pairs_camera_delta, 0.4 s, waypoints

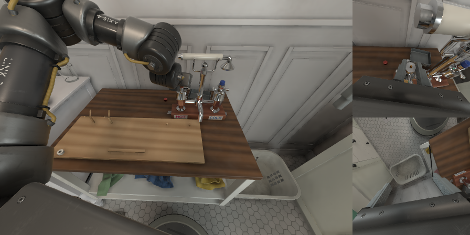R 463 -23 292, 0 71 70, -96 -19 20, 110. L 25 -160 550, 26 -17 95, 95 21 -22, 25. Base. Head 16 44. Camera 458, 0 -72 -70

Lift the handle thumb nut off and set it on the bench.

R: position x=+0 y=+0 z=+0 | L: position x=+0 y=+0 z=-1 rotation rx=+0.0 ry=+0.1 rz=+0.0 grip=+13 | base forward=+0 left=+0 turn_left=+0.0
